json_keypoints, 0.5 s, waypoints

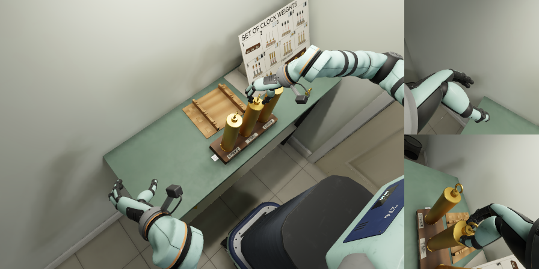R 479 -97 246, -1 -1 -100, 82 58 -1, 26, tips 13 20 104, 20 59 105, 6 59 105. L 468 350 322, 63 -44 -64, -58 -82 0, 66, tips 13 0 105, 20 -79 106, 5 -79 105. Base. Camera 265 337 866, 34 -31 -89, -65 -76 2
{"right": {"points": [479.7, -95.7, 366.4, 460.0, -110.4, 246.7, 497.6, -83.9, 246.1], "thumb": [13.0, 20.2, 104.4], "index": [19.8, 58.8, 104.9], "middle": [5.8, 58.7, 105.1]}, "left": {"points": [392.6, 403.0, 398.8, 443.1, 314.8, 321.8, 493.0, 385.3, 322.1], "thumb": [12.5, 0.0, 104.9], "index": [19.9, -78.9, 105.7], "middle": [5.3, -79.0, 105.2]}, "base": [0.0, 0.0, 0.000]}

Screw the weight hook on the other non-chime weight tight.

{"right": {"points": [479.7, -96.9, 366.6, 482.0, -117.5, 246.6, 476.9, -76.3, 246.6], "thumb": [12.9, 23.4, 104.5], "index": [19.8, 56.7, 105.0], "middle": [5.8, 54.7, 104.7]}, "left": {"points": [393.2, 403.0, 398.6, 443.8, 314.9, 321.6, 493.5, 385.3, 321.9], "thumb": [12.4, -0.1, 104.9], "index": [19.9, -78.7, 105.7], "middle": [5.2, -78.9, 105.3]}, "base": [0.0, -0.1, 0.000]}
